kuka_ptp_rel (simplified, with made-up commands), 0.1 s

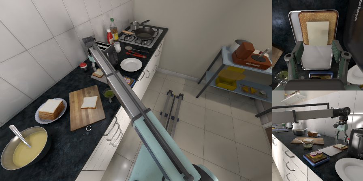R joints -58 98 250 250 0 -98 -31, 550 808 81, 0 -1 -100, 100 -2 0, 65. Torso joints 586. Base. Camera 24 201 669, 57 25 -78, 41 -91 0

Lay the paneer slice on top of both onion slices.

; hold
